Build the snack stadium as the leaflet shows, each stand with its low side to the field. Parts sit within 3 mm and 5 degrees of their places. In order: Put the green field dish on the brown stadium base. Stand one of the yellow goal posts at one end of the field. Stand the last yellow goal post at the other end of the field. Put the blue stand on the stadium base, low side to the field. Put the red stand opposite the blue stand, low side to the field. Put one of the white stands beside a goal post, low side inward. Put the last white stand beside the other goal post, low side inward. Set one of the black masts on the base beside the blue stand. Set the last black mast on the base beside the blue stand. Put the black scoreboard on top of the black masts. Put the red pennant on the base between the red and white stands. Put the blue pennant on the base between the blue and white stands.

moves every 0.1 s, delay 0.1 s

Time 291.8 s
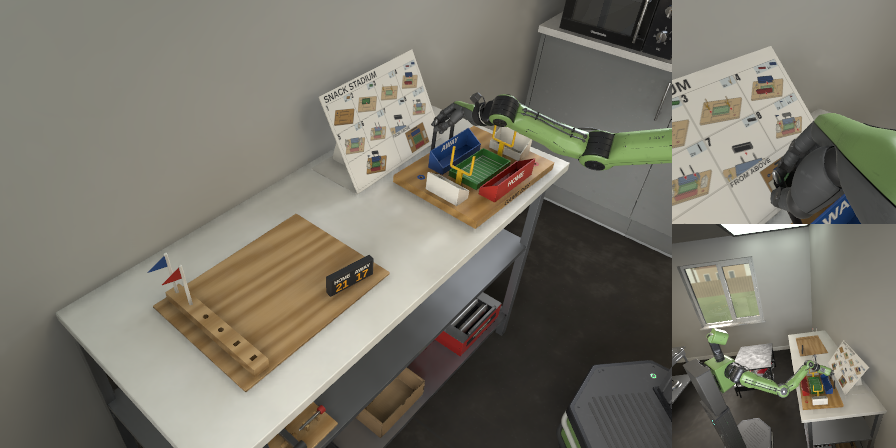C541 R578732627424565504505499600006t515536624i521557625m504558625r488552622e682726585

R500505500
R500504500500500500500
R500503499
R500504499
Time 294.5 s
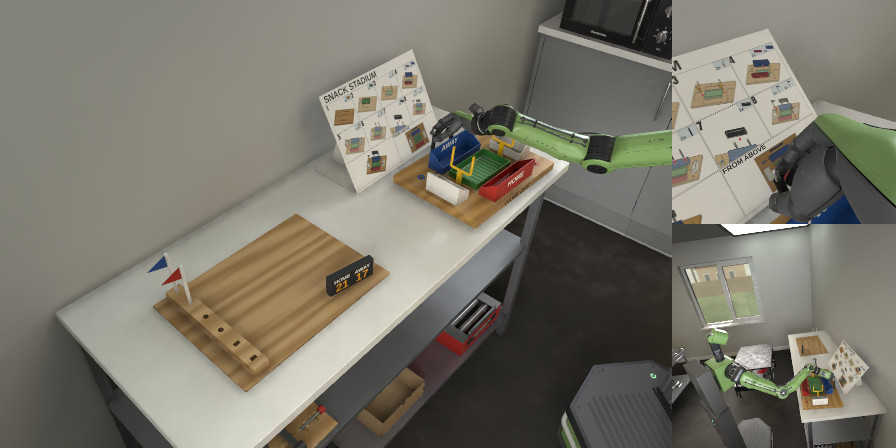C541 R578740627424565502503500600017t514531625i521563625m504564625r488559622e684729585

Rt501499500i500501500
R501499500
R505496500501500500500
R509492499502501501500
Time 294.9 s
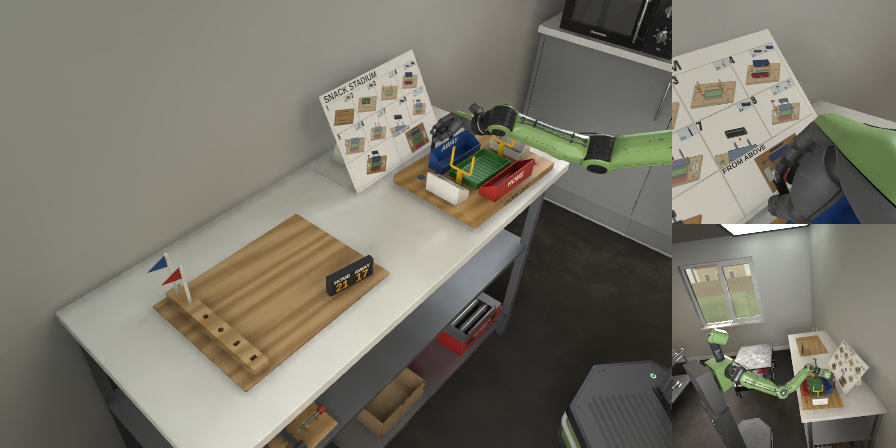C541 R578740627424565502503500600021t515529624i521565625m504565625r488566622e684729585

R514488499502502501500
R518483499503503501500t500496500i500504500m500504500r500504500
R521475499504504502500t500494500i500505500m500505500r500505500
R523468498505504502500t500495500
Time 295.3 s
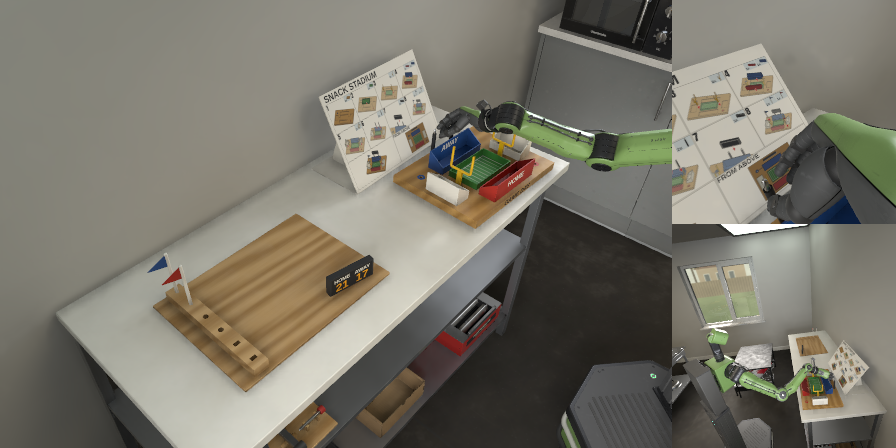C541 R584735627424564507506497600023t515528625i521566625m504566625r488567622e689729589

R525464496506504502500
R525464494506504502500
R523467492505503502500
R519473492505502502500
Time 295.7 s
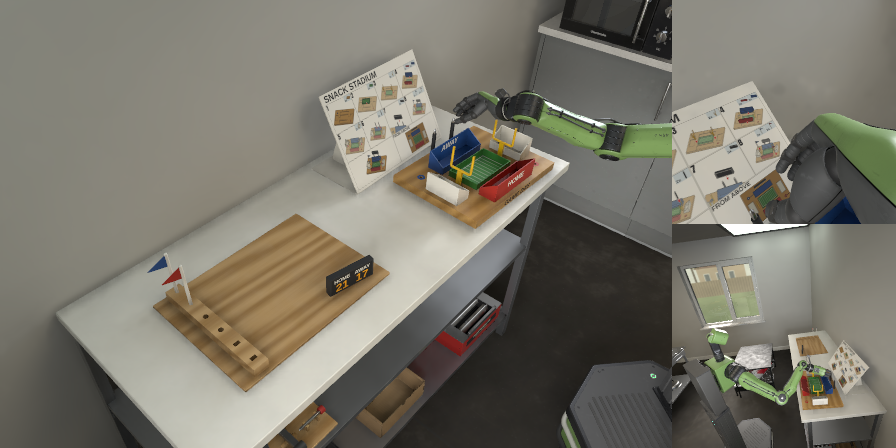C541 R594720626422561516512489599032t515523624i521570625m504570625r487571622e696725596

R511484495503501501500
R504495498
hold
hold
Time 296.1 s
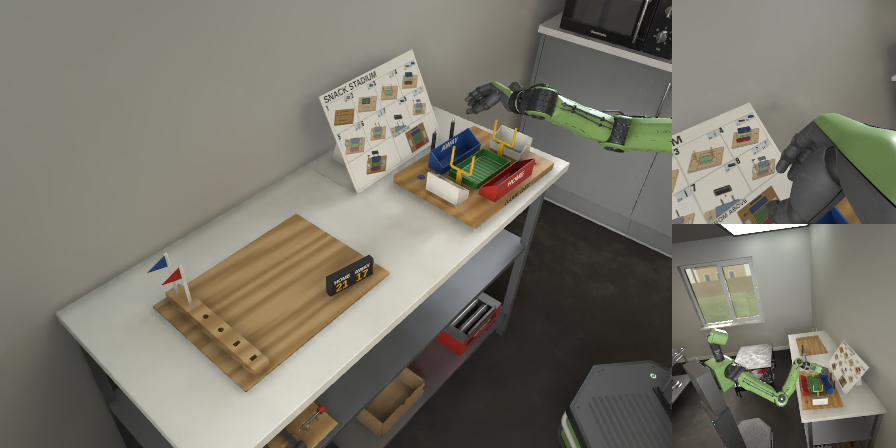C541 R600713624422558521515485598032t515523624i521570625m504570625r487571622e700722600

B501500503
B504500510
B509500520
R498500499500500500500 B514500529
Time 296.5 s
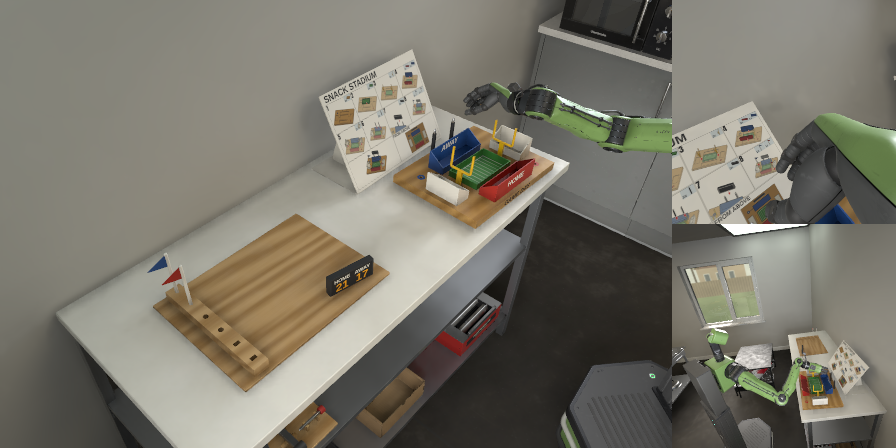C541 R597713622421558519513485598032t515523624i521570625m504570625r487571622e697722599

R497500498 B519500535
B524501543
B528501551
B531501557
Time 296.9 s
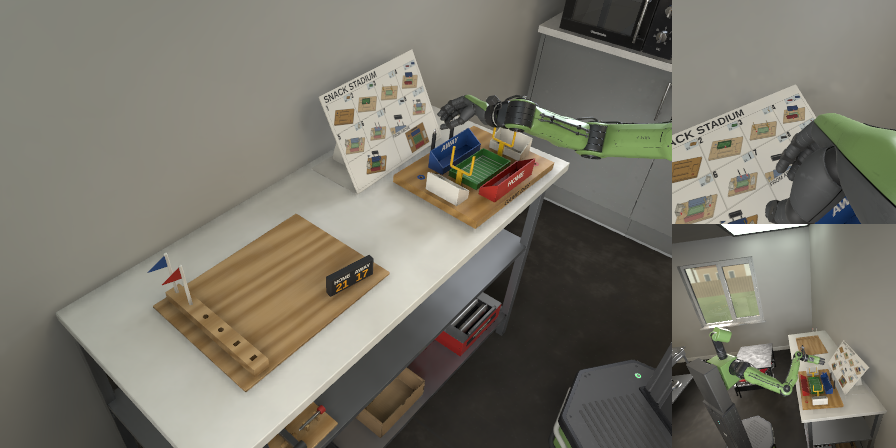C541 R574713600419558509500485599032t515523624i521570625m504570625r487571622e676722590

R499500498 B533501562
R500500498500500500500 B535501568
B536502573
B537502576
